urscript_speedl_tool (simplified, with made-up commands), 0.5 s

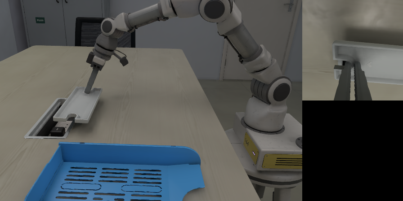R -223 346 890, -40 92 -3, 2 -2 -100, 6. Camera 401, 1 40 92, 100 -3 0

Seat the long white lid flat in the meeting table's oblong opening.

speedl(in_tool([-0.091, 0.025, 0.083, 0.00, -0.02, 0.02]), a=5)
rq_move(255)
